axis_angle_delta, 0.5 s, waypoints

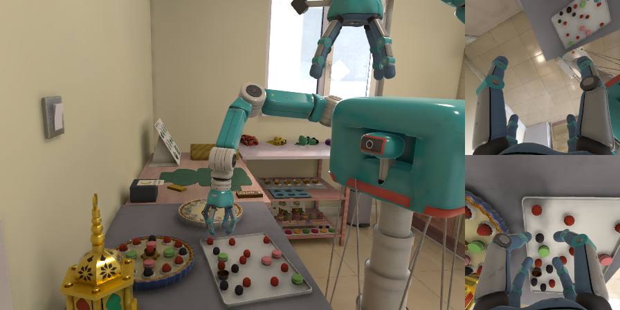R 540 -212 842, 5 2 -100, -54 84 -2, 51, tips 0 -32 123, 32 0 124, 0 32 124, -32 0 124. L 523 220 1296, 0 0 -100, 0 -100 0, 126, tips 0 73 123, 73 0 123, 0 -73 123, -73 0 123. Base. Camera 952 605 1272, -47 -85 -21, -88 48 2

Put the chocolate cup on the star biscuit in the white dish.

right position: 4.4 11.9 -1.5; rotation: 0.19 -0.62 0.76 1.8; thumb: 0.0 0.0 0.0; index: 0.0 0.0 0.0; middle: 0.0 -0.1 0.0; ring: 0.0 0.0 0.0
left position: 0.0 0.0 0.0
